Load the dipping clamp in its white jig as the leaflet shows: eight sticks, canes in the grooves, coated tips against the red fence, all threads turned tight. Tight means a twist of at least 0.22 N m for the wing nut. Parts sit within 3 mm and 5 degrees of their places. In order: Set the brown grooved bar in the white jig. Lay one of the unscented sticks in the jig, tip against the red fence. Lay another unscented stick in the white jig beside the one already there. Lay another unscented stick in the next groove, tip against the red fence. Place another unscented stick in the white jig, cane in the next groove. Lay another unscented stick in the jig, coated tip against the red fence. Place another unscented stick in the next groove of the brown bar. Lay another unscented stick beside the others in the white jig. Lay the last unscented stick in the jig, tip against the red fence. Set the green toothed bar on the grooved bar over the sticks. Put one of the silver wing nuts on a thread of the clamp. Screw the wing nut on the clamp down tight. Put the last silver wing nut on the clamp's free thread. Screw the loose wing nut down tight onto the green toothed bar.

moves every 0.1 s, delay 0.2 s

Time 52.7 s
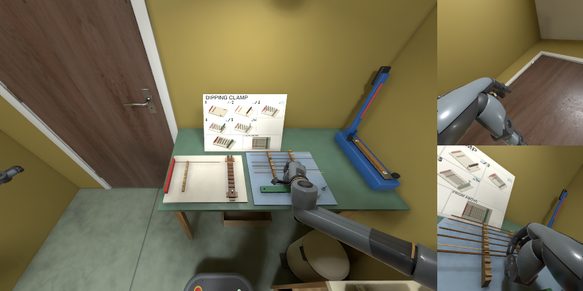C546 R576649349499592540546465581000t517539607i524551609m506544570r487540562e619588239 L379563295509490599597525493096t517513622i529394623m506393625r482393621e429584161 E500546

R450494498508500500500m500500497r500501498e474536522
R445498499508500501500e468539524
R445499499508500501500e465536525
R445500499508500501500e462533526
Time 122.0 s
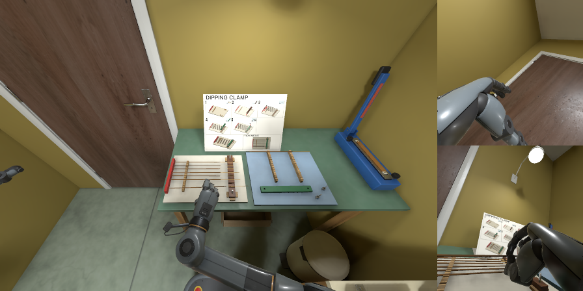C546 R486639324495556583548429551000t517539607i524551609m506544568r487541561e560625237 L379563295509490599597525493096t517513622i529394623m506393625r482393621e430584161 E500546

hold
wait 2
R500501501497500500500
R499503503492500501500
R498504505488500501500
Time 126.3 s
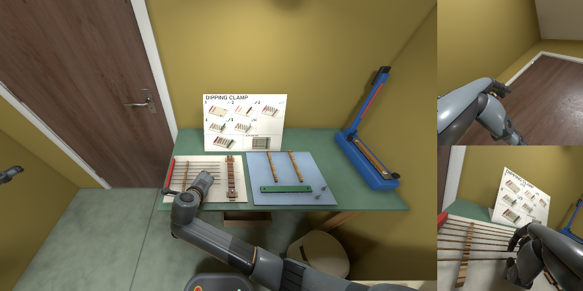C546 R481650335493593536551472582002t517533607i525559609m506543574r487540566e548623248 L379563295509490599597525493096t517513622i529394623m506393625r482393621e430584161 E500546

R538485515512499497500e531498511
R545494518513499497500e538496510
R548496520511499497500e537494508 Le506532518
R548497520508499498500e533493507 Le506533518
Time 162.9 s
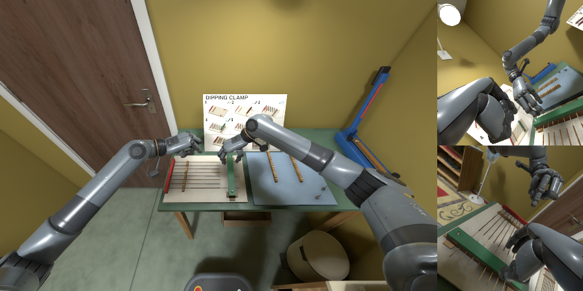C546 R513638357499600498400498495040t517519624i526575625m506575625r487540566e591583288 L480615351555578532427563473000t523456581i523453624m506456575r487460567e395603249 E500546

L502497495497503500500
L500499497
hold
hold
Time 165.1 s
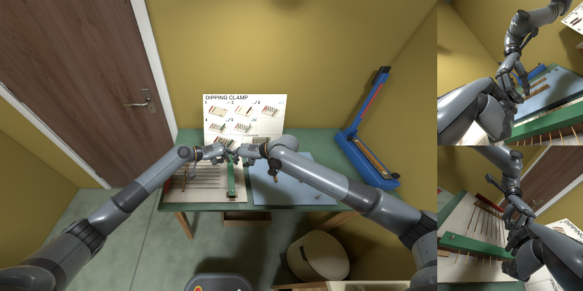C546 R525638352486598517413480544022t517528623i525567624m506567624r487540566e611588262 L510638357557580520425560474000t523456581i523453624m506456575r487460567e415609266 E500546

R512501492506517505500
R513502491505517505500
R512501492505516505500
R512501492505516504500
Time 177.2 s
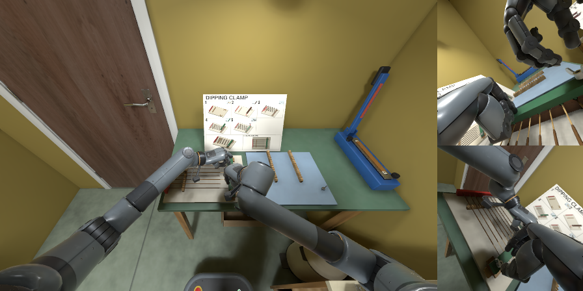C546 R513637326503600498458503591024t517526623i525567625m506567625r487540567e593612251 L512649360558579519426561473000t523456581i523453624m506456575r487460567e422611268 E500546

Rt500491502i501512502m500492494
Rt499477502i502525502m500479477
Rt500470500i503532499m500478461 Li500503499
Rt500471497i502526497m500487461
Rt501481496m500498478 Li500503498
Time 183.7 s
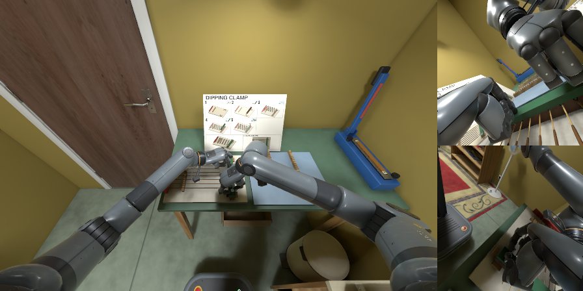C546 R514650327516599501401516497007t517530608i525563609m506544575r487540566e598595273 L512649360558579519426561473000t523456581i523453624m506456575r487460567e422611268 E500546

R503501499503558504500
R502502498505558503500
R502502497506557501500
R502502497506559501500
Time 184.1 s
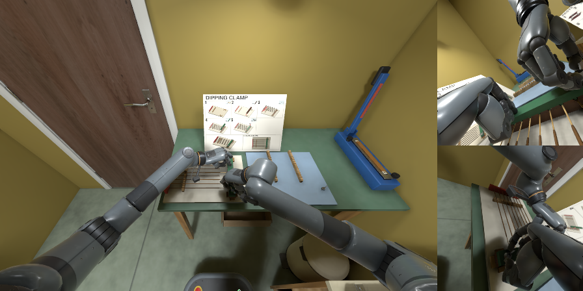C546 R514650327505600493433508574008t517529608i525563609m506544575r487540566e599606254 L512649360558579519426561473000t523456581i523453624m506456575r487460567e422611268 E500546

R501502496505558500500
R500502496503558499500t501501500
R499501496501559498500e433516512 Li500505498
R498500496500555498500
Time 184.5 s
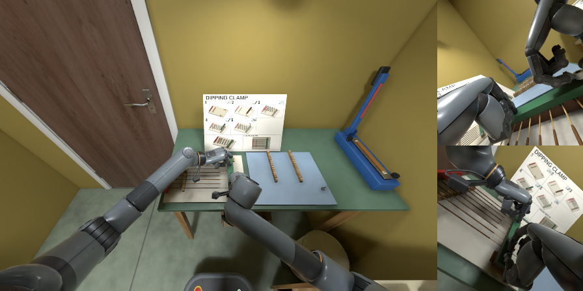C546 R515650326499600498513502599007t517529608i525563609m506544575r487540566e582620241 L512649360558579519426561473000t523456581i523453624m506456575r487460567e422611268 E500546

R498499497500534498500
R499497498500508498500t501501499
R500493500500480499500
R501490501500458499500e540493509
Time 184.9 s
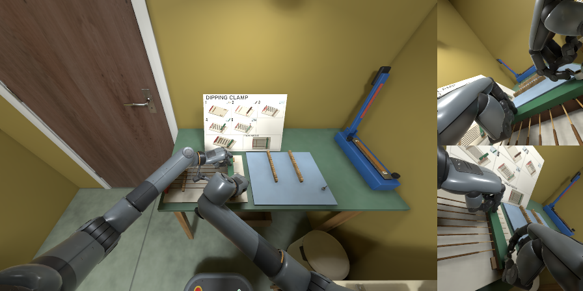C546 R515649325499600499569501573007t517530608i525563609m506544575r487540566e560625241 L512649360558579519426561473000t523456581i523453624m506456575r487460567e423611268 E500546

R501490501500449499500e550489510
R500491502499447500500t500499500e549484513
R499495502497447500500e545480519
R499499501495447499500
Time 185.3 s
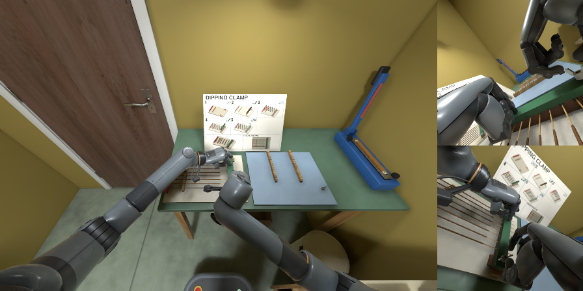C546 R515645326501600499516501599006t518530607i525563609m506544575r487540566e574622242 L512649360558579519426561473000t523456581i523453624m506456575r487460567e422611268 E500546

R499500501495447499500
R499500501495447499500
R498500501496447498500
R498500500497447497500
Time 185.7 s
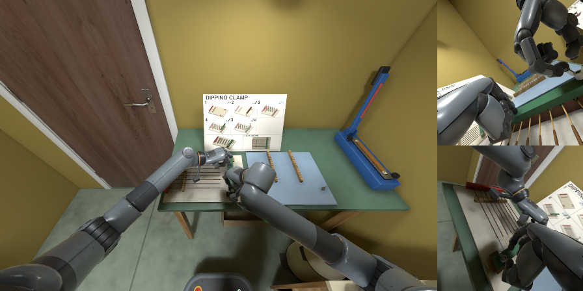C546 R514644326506600495441508580007t518530607i525563609m506544575r487540566e593613248 L512649360558579519426561473000t523456581i523453624m506456575r487460567e422611268 E500546

R498500500498447497500
R498501499498447496500e488478546
R497500499499447495500
R496500498500447495500
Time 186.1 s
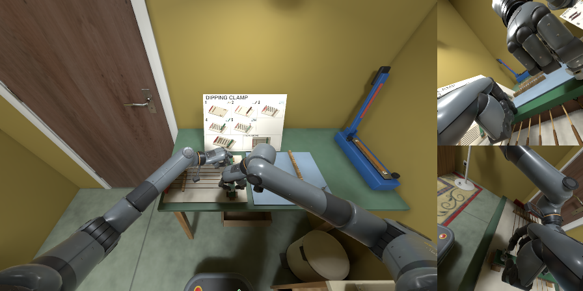C546 R514645327514599499402514515007t518529607i525563609m506544575r487540566e601600264 L512649360558579519426561473000t523456581i523453624m506456575r487460567e422611268 E500546

R498500497501447496500 Li500504498
R498500497501447496500
R499500497503446496500
R499500497503450496500 Li500503499
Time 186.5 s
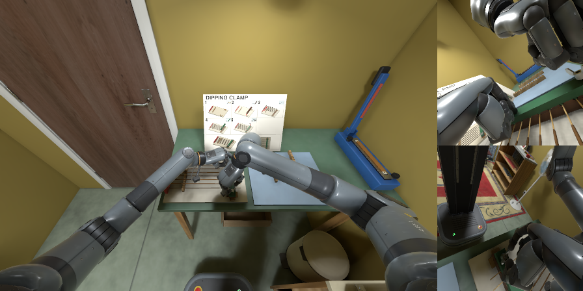C546 R513645326516598513422521442007t518529607i525563609m506544575r487540566e594593279 L512649360558579519426561473000t523457581i523453624m506456575r487460567e422611268 E500546

R500500498502469498500
hold
Li500504498
R501501499500500499500
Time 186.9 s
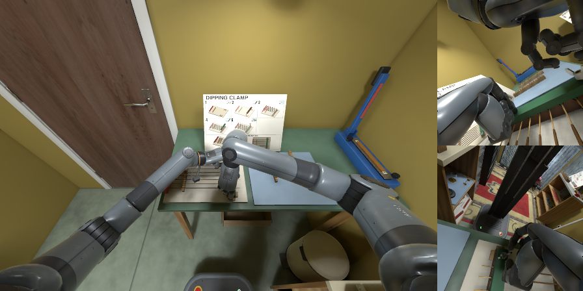C546 R513644326508597524467526409007t518529607i525563609m506544575r487540566e588588287 L512649360558579519426561473000t523456581i523453624m506456575r487460567e422611268 E500546

R500501499
Li500505498
hold
Li499506498
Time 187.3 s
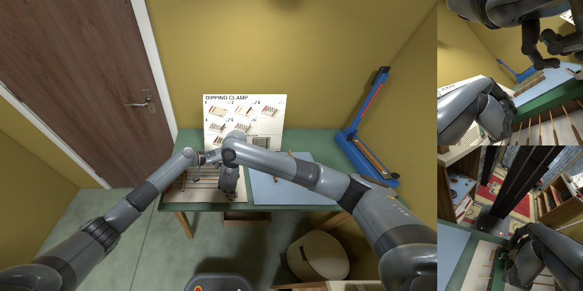C546 R513644326509597524467526409007t518529607i525563609m506544575r487540566e587588287 L512649360558579519426561473000t523456581i524453624m506456575r487460567e422611268 E500546

hold
R500504499500501501500
R500509499500503501500 Li500504498
R501513499500504500500
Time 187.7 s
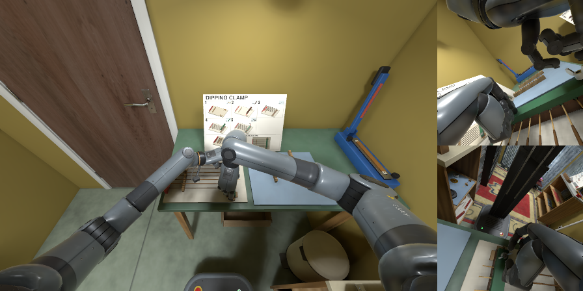C546 R512644326509597524467526409007t518529607i525563609m506544575r487540566e587588287 L512649360558579519426561473000t523456581i523453624m506456575r487460567e422611268 E500546

R501513499
R500510500499514501500 Li500503499
R500506501497536502500
R502503501497552503500
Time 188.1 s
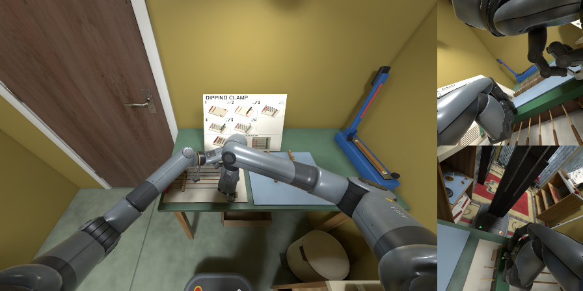C546 R513649326510597523461525411007t518529607i525563609m506544575r487540566e587590286 L512649360558579519426561473000t523457581i523453624m506456575r487460567e422611268 E500546

R503502501497558505500
R503502501498559506500t500500501 Li500504498
R503502501499559505500
R503501500500559505500t500501501
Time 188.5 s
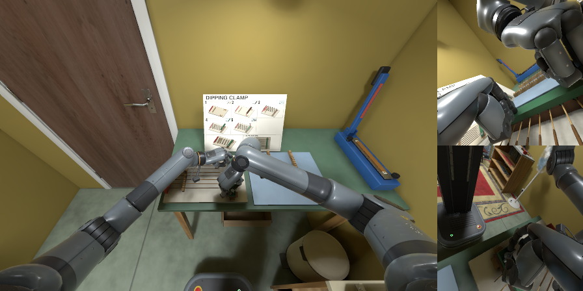C546 R513650327517598507409518463007t517529607i525563609m506544575r487540566e594595277 L512649360558579519426561473000t523456581i523453624m506456575r487460567e422611268 E500546

R503501499502558505500t500501500e499525464 Li500505498
R504501499503557505500i500501500 Li500506498
R503502498504558504500
R502502498505559502500
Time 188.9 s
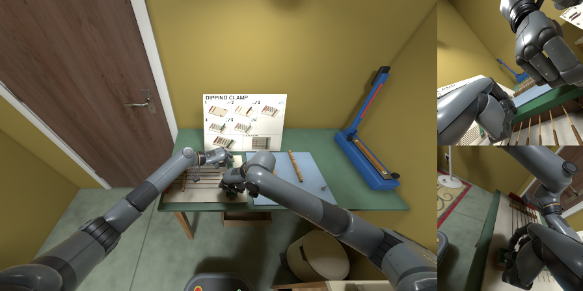C546 R514650327510599494412511547007t517530608i525563609m506544575r487540566e599603260 L512649360558579519426561473000t523456581i523453624m506456575r487460567e422611268 E500546

R501502497506559501500i500499500 Li500504498
R501501497506559500500
R500502496504559499500
R500502496503559499500i500499499 Li500503499
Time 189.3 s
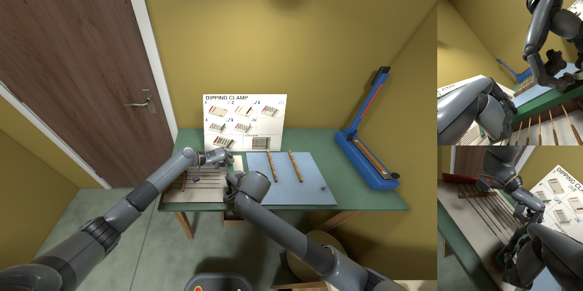C546 R515650326500600496480504598007t517530608i525564609m506544575r487540566e588617243 L512649360558579519426561473000t523456581i523453624m506456575r487460567e422611268 E500546

R499501496501558498500 Li500502499
R498500496500546498500 Li500503499
R498498497500522498500
R500495499500494499500t501500499e503498515
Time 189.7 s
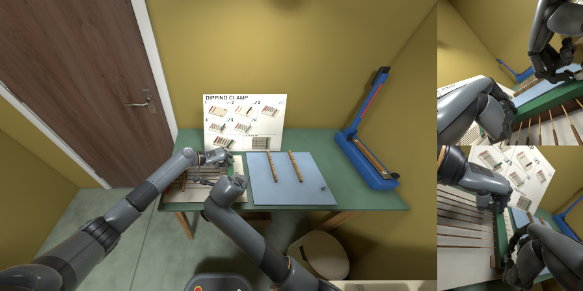C546 R515650326499600499561502579007t517530608i525563609m506544575r487540566e563625238 L512649360558579519426561473000t523457581i523453624m506456575r487460567e422611268 E500546

R501491501500468499500e532497512
R501490501500452499500e546494510 Li500504498
R500491501499447500500e548490510
R500493501498446500500t500500501e546485515
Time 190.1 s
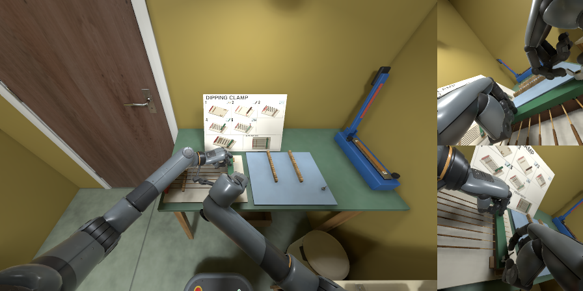C546 R515647326500600499544501590007t517530607i525563608m506544575r487540566e563625239 L512649360558579519426561473000t523456581i523453624m506456575r487460567e422611268 E500546

R499496502496447500500e542481523 Li500505498
R499499502495447499500e538477532
R499500501495447499500 Li499506498
R498500500496447498500
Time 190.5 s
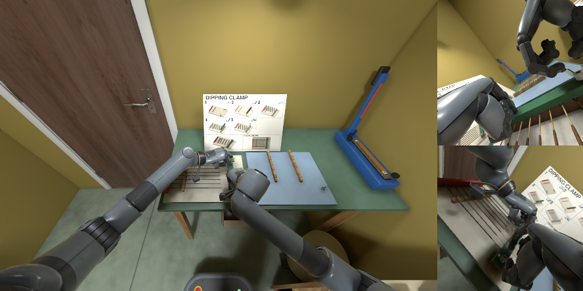C546 R514644326503600496467505594007t517530608i525563608m506544575r487540566e584619242 L512649360558579519426561473000t523456581i524453624m506456575r487460567e422611268 E500546

R498500501497447498500
R498501500497447497500 Li500504498
R497500500498447496500e495476548
R497500499499447496500
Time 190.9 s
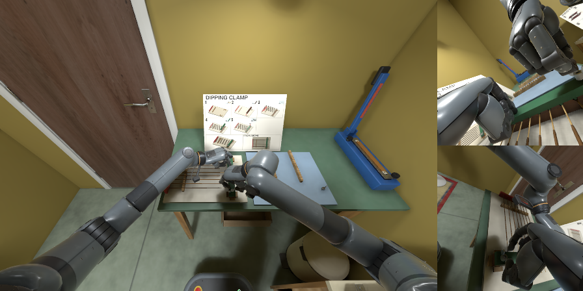C546 R514645327511599496410512542007t517530608i525563608m506544575r487540566e597607256 L512649360558579519426561473000t523456581i523453624m506456575r487460567e422611268 E500546

R497500498499446496500 Li500502499
R498500498500446496500
R498500498502447496500
R498500497503447496500
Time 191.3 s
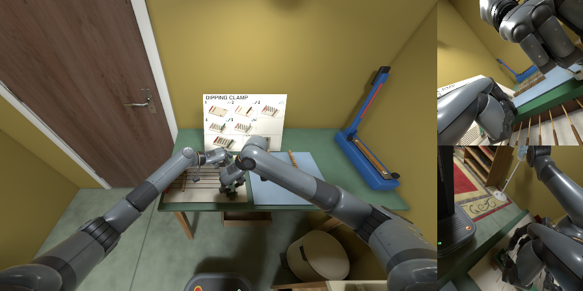C546 R513645327517598507407518467007t517530608i525563608m506544575r487540566e596598272 L512649360558579519426561473000t523457581i523453624m506456575r487460567e422611268 E500546

R498500496503447496500
R499500497503459497500
R500500499501481499500 Li500501500
R500500499500495500500
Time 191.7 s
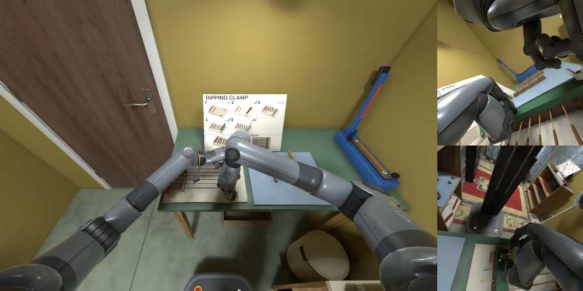C546 R513644326510597523458525413007t517530608i525563608m506544575r487540566e589591284 L512649360558579519426561473000t523457581i523453624m506456575r487460567e422611268 E500546

Li500502499
Li500503499
hold
hold
R501507499500502500500
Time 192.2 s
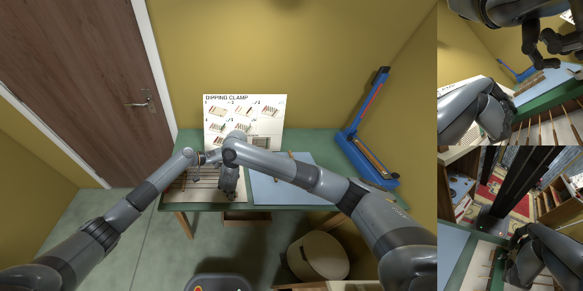C546 R512644326508597525467526409007t517530608i525563608m506544575r487540566e587590286 L512649360558579519426561473000t523456581i523453624m506456575r487460567e422611268 E500546

R501513499500503499500
R501514499
R501512500500505500500
R501508501498525502500
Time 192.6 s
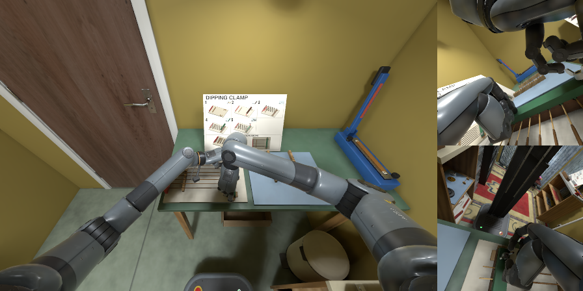C546 R512647326509597524465526410007t517530608i525563608m506544575r487540566e587591286 L512649360558579519426561473000t523456581i523453624m506456575r487460567e422611268 E500546

R501504501497547503500 Li500504499
R502502501497557504500
R502502501497558505500i500500501
R503502501498559506500
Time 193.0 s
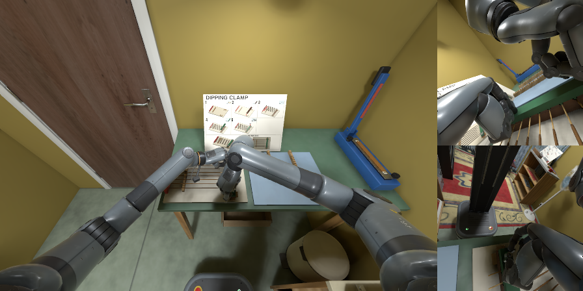C546 R513650326516598515427522436007t517530608i525563608m506544575r487540566e590594281 L512649360558579519426561473000t523456581i523453624m506456575r487460567e422611268 E500546

R503502501500558506500e507521466 Li500504498
R503502500501558505500t500500499 Li500505498
R503501499502559505500 Li500504499
R503501499503558504500e481530463 Li500503499
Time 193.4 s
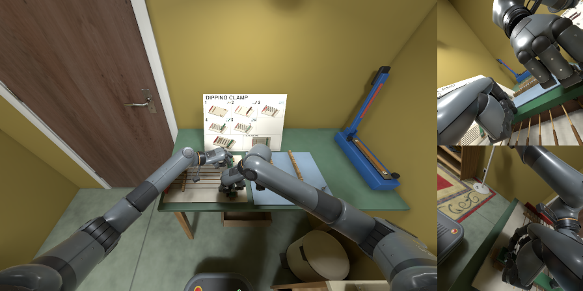C546 R514650327514599498402514516007t517530608i525563609m506544575r487540566e597602266 L512649360558579519426561473000t523456581i524453624m506456575r487460567e422611268 E500546

R503501498504559503500t501500500 Li500504498
R502502497506559502500
R501502497506558500500i500500499
R501502496505559499500
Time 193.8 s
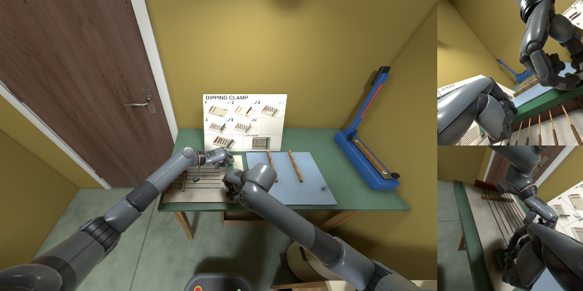C546 R515650327503600494449507586007t517529607i525563610m506544575r487540566e592615246 L512649360558579519426561473000t523457581i523453624m506456575r487460567e422611268 E500546

R499502496503559499500e442516504
R498501496502559499500e446508521
R499500497501555498500e446503527
R499499497500535498500 Li500503499
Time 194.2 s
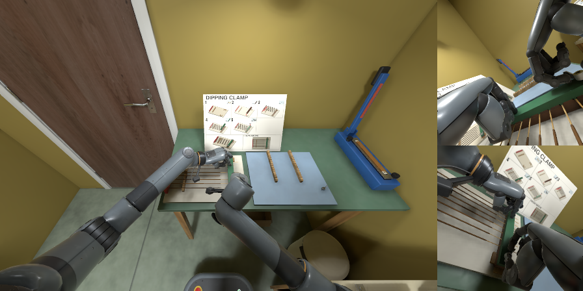C546 R515650326498600498534502594008t517529607i525563609m506544575r487540566e571624236 L512649361558579519426561473000t523457581i523453624m506456575r487460567e422611268 E500546

R498496498500509498500t500501500
R500493500500480499500 Li500502499
R501491501500458500500e540495509 Li500503499
R501491501499449500500e550490510
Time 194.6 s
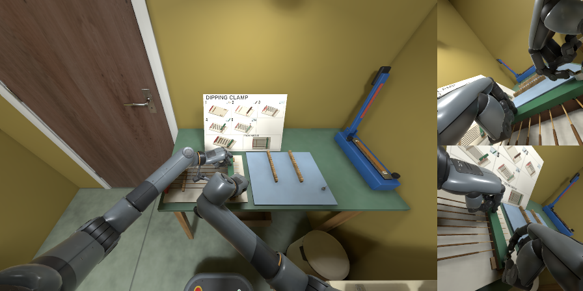C546 R515649325500600499565501576008t517529608i525563609m506544575r487540566e558625239 L512649360558579519426561473000t523456581i523453624m506456575r487460567e422611268 E500546

R500491502499446499500e549486514
R499494502497446500500e545482519
R499498502495446500500e541479527
R499500502495447499500
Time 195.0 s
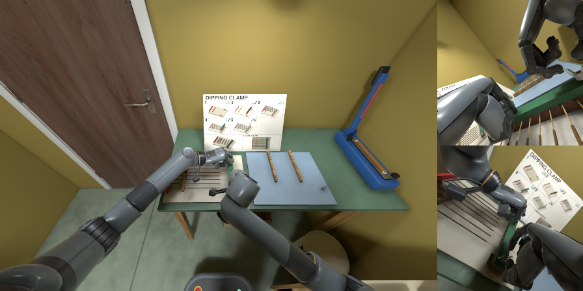C546 R514645326501600498496502600007t517530608i525563609m506544575r487540566e577622240 L512649360558579519426561473000t523456581i523453624m506456575r487460567e422611268 E500546

R499500501496447498500
R498500500497447498500
R498500500497446498500
R498500500497446497500 Li500504498
